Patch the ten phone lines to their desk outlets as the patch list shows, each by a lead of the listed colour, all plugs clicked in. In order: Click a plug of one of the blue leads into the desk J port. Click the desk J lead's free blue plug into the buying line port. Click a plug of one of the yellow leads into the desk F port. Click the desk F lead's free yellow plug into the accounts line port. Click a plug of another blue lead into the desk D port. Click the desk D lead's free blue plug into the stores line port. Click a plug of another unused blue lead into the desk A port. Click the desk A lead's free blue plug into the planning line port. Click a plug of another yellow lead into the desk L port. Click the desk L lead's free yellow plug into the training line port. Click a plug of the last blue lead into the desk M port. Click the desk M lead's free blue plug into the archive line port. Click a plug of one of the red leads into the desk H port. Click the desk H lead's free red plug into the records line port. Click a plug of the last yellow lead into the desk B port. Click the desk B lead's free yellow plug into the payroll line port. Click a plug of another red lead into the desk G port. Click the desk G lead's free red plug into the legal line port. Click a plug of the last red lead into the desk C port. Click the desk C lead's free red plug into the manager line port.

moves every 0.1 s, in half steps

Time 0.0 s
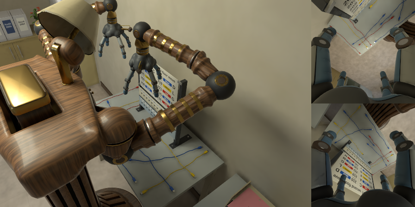C541 R485667478500600500438500578196t500390679i609500679m500609679r391500679e560620410 L434668575500600500562500422195t500610679i610500679m500390679r390500679e336628557

R499498496 L499498496
B498502499
B492507496
B485514492
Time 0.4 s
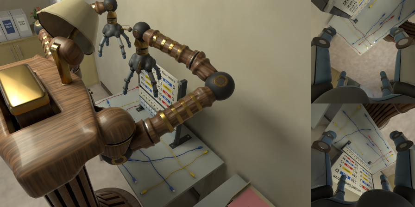C541 R484667477499600500438500579196t500390679i609500679m500609679r391500679e558620409 L434668575500600500562500421195t500610679i610500679m500390679r390500679e335628557

R493498496 B477521488
B470527484
B465533481
L497498497 B460538479
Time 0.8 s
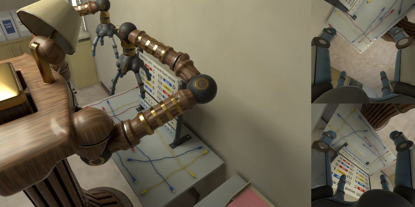C541 R467667475500600500443500582196t500390679i609500679m500609679r391500679e541620404 L422668575500600500557500418195t500610679i610500679m500390679r390500679e324628562

B456541477
B454543475
B453545474
B452546474
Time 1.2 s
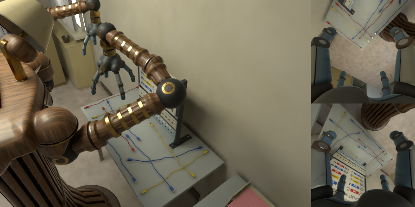C541 R444667474500600500449500586196t500390679i609500679m500609679r391500679e513620397 L407668577500600500551500414195t500610679i610500679m500390679r390500679e309628571

B453545474
B455543475
B457540477
B461536480
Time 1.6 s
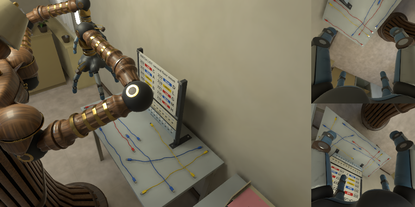C541 R422667474500600500456500590196t500390679i609500679m500609679r391500679e484620392 L393668579500600500544500410195t500610679i610500679m500390679r390500679e295628581

B467531482
B473525485
B480518489
B487511493
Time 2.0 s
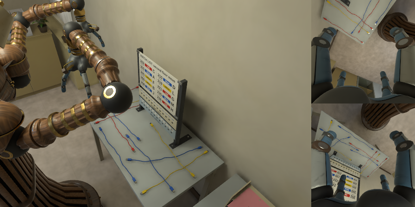C541 R410667475500600500459500591196t500390679i609500679m500609679r391500679e467621389 L385668581500600500541500409195t500610679i610500679m500390679r390500679e287628588

B495505497
hold
hold
hold
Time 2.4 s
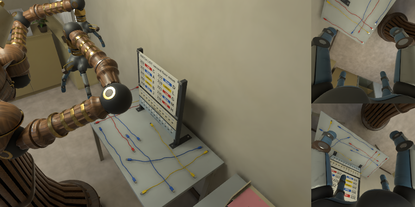C541 R410668474499600500460500592196t500390679i609500679m500609679r391500679e465621389 L386669581500600500540500408195t500610679i610500679m500390679r390500679e286628589

hold
hold
hold
hold
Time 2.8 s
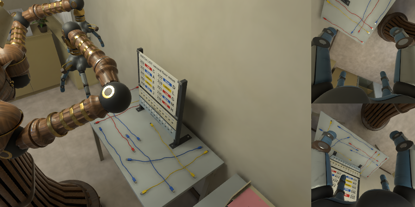C541 R409667475500600500460500591196t500390679i609500679m500609679r391500679e465620390 L384668581500600500540500409195t500610679i610500679m500390679r390500679e285628589

hold
hold
Li505500498r495500498
Li517500493r483500493
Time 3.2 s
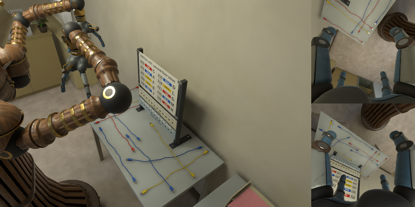C541 R410667474499600500460500592196t500390679i609500679m500609679r391500679e465620389 L385668581500600500540500409195t500610679i613500678m500390679r387500678e285628589

Li520500490r480500490
Li521500488r479500488
Li516500489r484500489
L499498496i514500490r486500490
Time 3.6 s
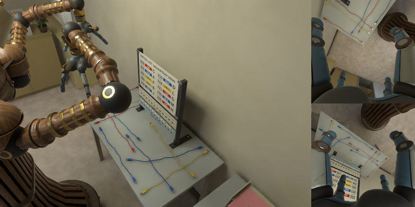C541 R409667475500600500460500592196t500390679i609500679m500609679r391500679e465620390 L385668581500600500540500409195t500610679i638500664m500390679r362500664e285628589

Li510500492r490500492
hold
Rt500502500i498500500m500498500r502500500 Lt500498500m500502500
R497496497t500508500i492500500m500493500r508500500 L499496496t500492500m500508500
